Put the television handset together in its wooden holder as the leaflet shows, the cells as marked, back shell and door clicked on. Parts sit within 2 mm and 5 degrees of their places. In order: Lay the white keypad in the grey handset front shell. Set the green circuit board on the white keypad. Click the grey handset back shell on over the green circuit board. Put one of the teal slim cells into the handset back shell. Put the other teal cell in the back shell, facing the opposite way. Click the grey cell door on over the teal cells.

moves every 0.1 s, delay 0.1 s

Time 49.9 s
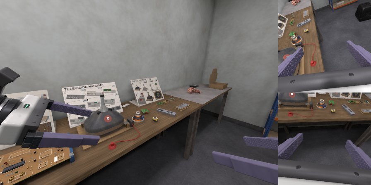C515 R563553306469554578592498538128e633563220 L462546321570549552552514416128e363540239 E512516

hold
R500498500 L500498500
R500493500e500493500 L500493500e500493500
R500487500e500486499 L500487500e500486499
R500481500e500481500 L500481500e500481500
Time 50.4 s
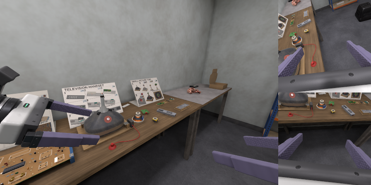C515 R563553305469554578592498538128e633563220 L462545321570549552552514416128e363541239 E512516

R500476500e500479503 L500476500e500481503
R500475500e500478504 L500475500e500480503
R500478500e500479503 L500478500e500480502
R500482500e500482501 L500482500e500482500
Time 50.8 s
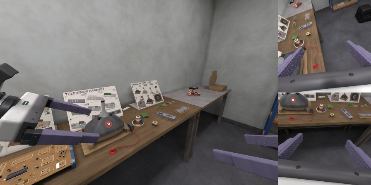C515 R563551305469554578592498538128e633563222 L462544321570550552552514416128e363541240 E512516

R500483500e500483500 L500483500e500483500
R500484500e500484499 L500484500e500483499
R500484500e500484499 L500484500e500483499
R500484500e500483499 L500484500e500483500
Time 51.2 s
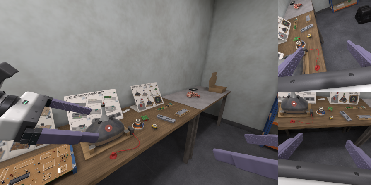C515 R563551305469554578592498538128e633563222 L462544321570549552552514416128e363541240 E512516

R500482500e500482500 L500482500e500483501
R500481500e500482501 L500481500e500482501
R500483500e500483500 L500483500e500482500
R500484500e500483499 L500484500e500483499
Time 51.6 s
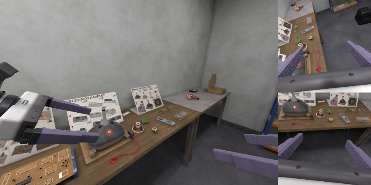C515 R563551305469554578592498538128e633563222 L462543321570549552552514416128e363541240 E512516

R500483500e500483499 L500484500e500483500
R500482500e500481500 L500482500e500481500
R499483500e500483500 L501483500e500482500
R500488500e500484495 L500488500e500481496
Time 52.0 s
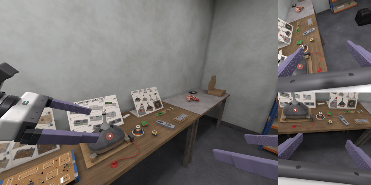C515 R563551305469554578592498538128e633562222 L462544321570550552552514416128e363540240 E512516

Re500491494 L500494500e500487495
R500499500
hold
hold
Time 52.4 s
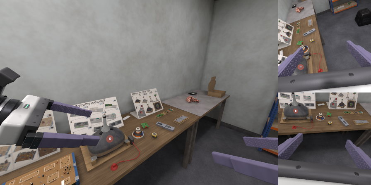C515 R563553306469554578592498538128e633563220 L462546321570550552552514416128e363539239 E512516

hold
hold
B504500497
B511500493
B520500487
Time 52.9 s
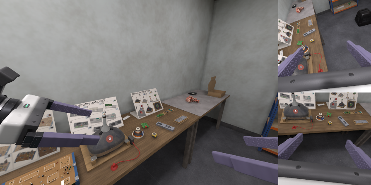C515 R563553306469554578592498538128e634563221 L462545321570549552552514416128e364540241 E512516

B529499481
B537499476
R501501501 B544499472
L501501501 B550499467
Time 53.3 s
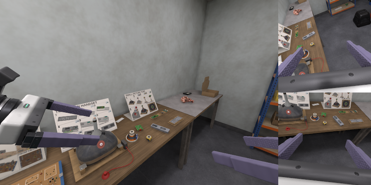C515 R563553306469554578592498538128e634563222 L462545321570549552552514416128e364540243 E512516

B556498463
R501500500 B560498460
L501500501 B564497458
B567497456
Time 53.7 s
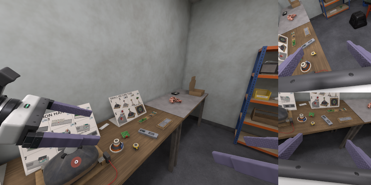C515 R563553305469554578592498538128e633563220 L463546321570549552552514416128e363540239 E512516

B569497454
B570497454
B569497454
B567497456
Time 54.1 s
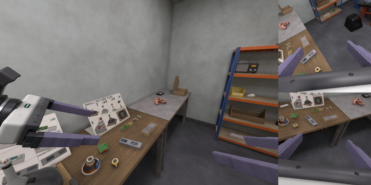C515 R563553305469554578592498538128e634562220 L463546321570549552552514416128e363540239 E512516

B564498457
B561498460
B557498463
B551498466
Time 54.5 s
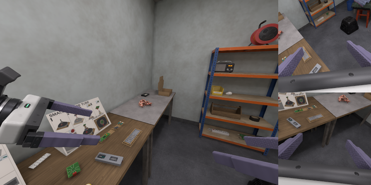C515 R563553305469554578592498538128e634562220 L463546321570550552552514416128e363540239 E512516

B544499470
B537499475
B530499481
B522500486
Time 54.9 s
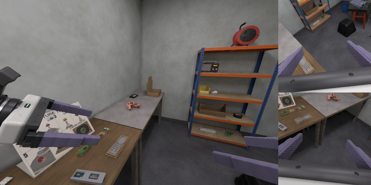C516 R563553305469554578592498538128e634562220 L463546321570550552552514416128e364540241 E512516

R500500500 L499499498 B513500491
hold
hold
hold
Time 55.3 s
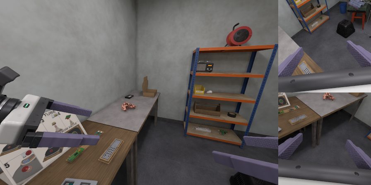C516 R563553306469554578592498538128e633563220 L462546320570550552552514416128e363540239 E512516

hold
hold
hold
hold
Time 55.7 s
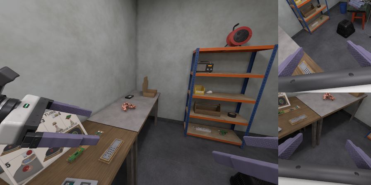C515 R563553306469554578592498538128e633563220 L462545321570549552552514416128e363540239 E512516

E511507
E536523
E566543
E588557
E590558
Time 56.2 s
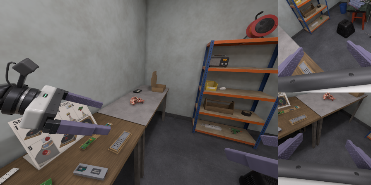C522 R576550294483554582598498522128e631560198 L479543326578549539537514408128e368537263 E522522

E570545
hold
hold
hold
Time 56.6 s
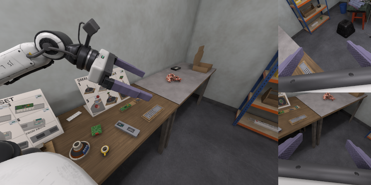C532 R592546271506554584600498494128e617556164 L508538329586549515510514401128e383532300 E538533

hold
hold
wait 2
L492505509500494501500
L483511518499488502500
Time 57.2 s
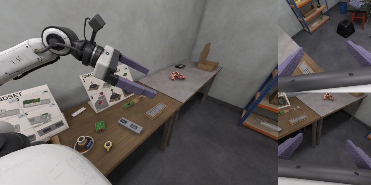C533 R592546271507554584600498492128e617555163 L509538330585550515509514401128e383532300 E539533

L475517525498483503500
L469521531497478504500
L464523535496475504500
L461524535496473504500e493486476
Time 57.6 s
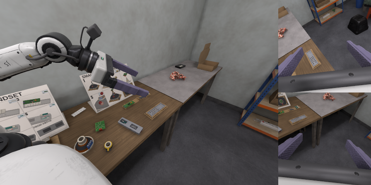C533 R592546271507554584600498492128e617555163 L499545340577554533532512406128e379528291 E539533

L459525533495473504500e497487482
L458526532494472504500
L457526530493472504500
L457526528492472503500
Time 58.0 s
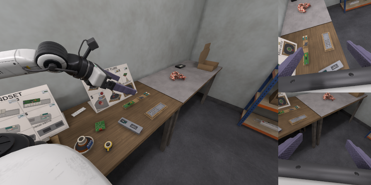C533 R592546271507554584600498492128e617555163 L482556354556561556567508426128e377521282 E539533

L455526527492472503500
L454526525492472502500
L454526523491472501500
L454526521491471501500
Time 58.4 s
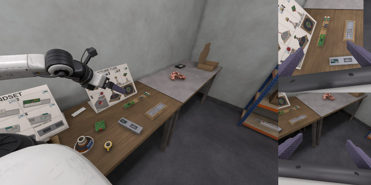C533 R592546271507554584600498492128e617555163 L460569367524571566593503463128e379518285 E539533

L453526518491472501500
L453526516491472500500
L452525514491472499500
L453525512491473498500
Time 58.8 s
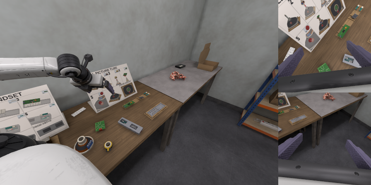C533 R592546271507554584600498492128e617555163 L441579374500579561600500500128e381518289 E539533

L452525510491473497500
L452525509491473497500
L452524507492473497500
L453523505493474496500
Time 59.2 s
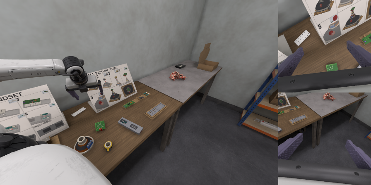C533 R592546271507554584600498492128e617555163 L418591379480588543589499545128e383520295 E539533

L454522503493475496500
L458521502494477496500
L465517501496480497500
L474512500497485498500
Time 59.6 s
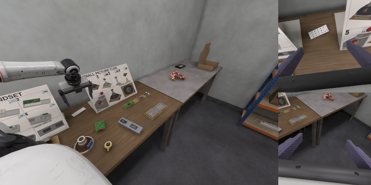C533 R592546271507554584600498492128e617555162 L400600380473593526570500572128e384522297 E539533

L486506500498492499500
L496502500
hold
hold
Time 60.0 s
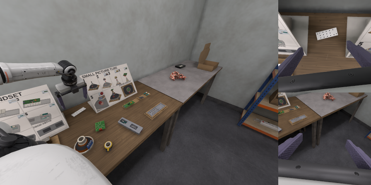C533 R592546271507554584600498492128e617555162 L393603380472594519558500581128e384524299 E539533

L496507504500500499486
L493515507499499498500
L490524510498498497500
L488529513498498497500
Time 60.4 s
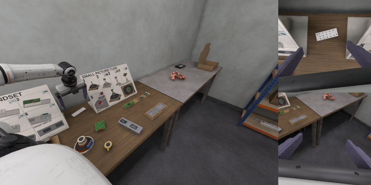C533 R592546271507554584600498492128e617555163 L392606382474595519558500581128e385525300 E539533

L487533514498497497500
L486534515498497496500
L486533514498497496500
L487529513499498497500
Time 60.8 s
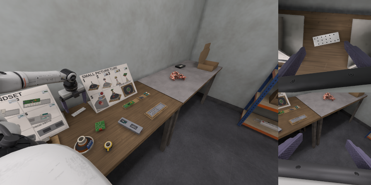C533 R592546271507554584600498492128e617555163 L386620387478597514555500584114e388533307 E539533

L490523510499498498500
L493516507499498499500
L497508504
L499502502
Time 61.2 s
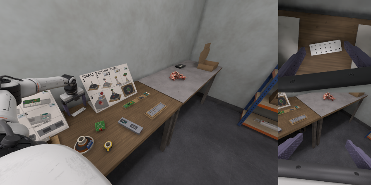C533 R592546271507554584600498492128e617555162 L381631392482598510552500586114e393542313 E539533

hold
hold
L500504500
L500507500500499499500
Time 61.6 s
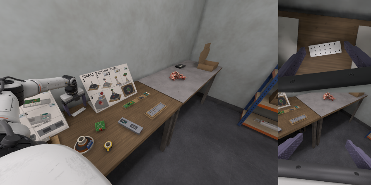C533 R592546271507554584600498492128e617555163 L381632392482598511552500586114e393542314 E539533

L500508500
L499506500500499500500
L499503500
L500501500
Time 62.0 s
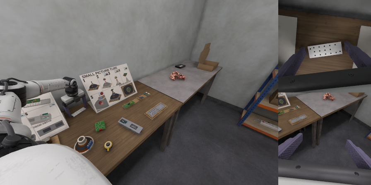C533 R592546271507554584600498492128e617555163 L381635392482598511550500586114e394544314 E539533

hold
L500500500500500500481
L500500500
hold
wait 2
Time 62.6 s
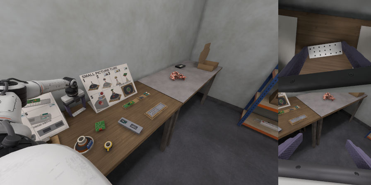C533 R592546271507554584600498492128e617555163 L381635392482598511550500586099e394544314 E539533

hold
L500500500500500500494
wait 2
L502490498
L505479496500502500500
L509468492500504500500
L514462487500507500500
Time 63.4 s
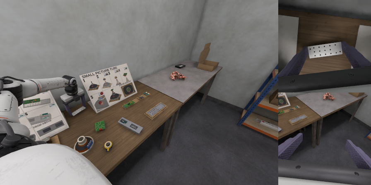C533 R592546271507554584600498492128e617555162 L382630391482598511551500586099e392541313 E539533

L518459483500510500500
L523459480499514499500e486477478
L531465482499522499500
L537474485499530499500
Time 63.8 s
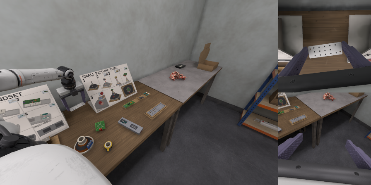C533 R592546271507554584600498492128e617555163 L390613385483598514564500577099e386529304 E539533

L539482490499534500500
L538488494499535499500
L538493496499535499500
L537496497500534499500
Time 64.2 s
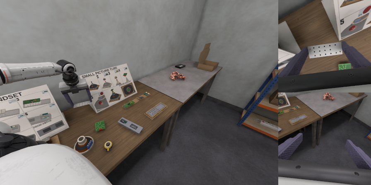C533 R592546271507554584600498492128e617555163 L408604380493598520595500532099e384525298 E539533

L536498497500534499500
L535498497500535500500
L533499495500535500500
L530501492500535500500
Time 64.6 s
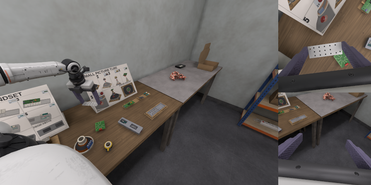C533 R592546271507554584600498492128e617555163 L424603378504598521598500480099e384526300 E539533

L528501490500535499500
L527502489500534499500e501509504
L525502488500534500500
L524502486499535500500
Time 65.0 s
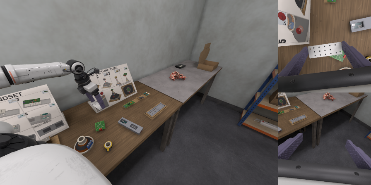C533 R592546271507554584600498492128e617555163 L434603375513598517579500438099e385528301 E539533

L523503485499535500500
L521503484500534500500
L520503483500534500500
L519503483500535500500
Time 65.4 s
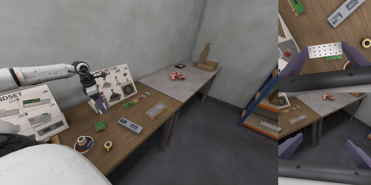C533 R592546271507554584600498492128e617555163 L446604367520598506531500405099e386531305 E539533

L518503483499535500500
L517503482499534500500
L516504481500534499500
L515504481500535500500
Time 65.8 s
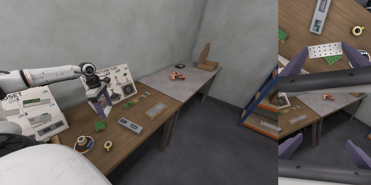C533 R592546271507554584600498492128e617555163 L454606360520598495478500402099e389535308 E539533

L515504481500535500500
L514504481500535500500
L513504481500534500500
L513503482500534500500
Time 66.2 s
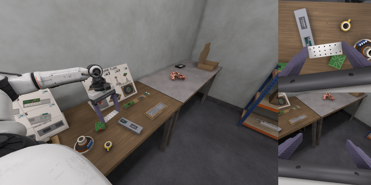C533 R592546271507554584600498492128e617555163 L460607351515598486431500427099e393539313 E539533

L512504482499535500500
L512504482499535500500
L511504482500534500500
L510504483500532500500
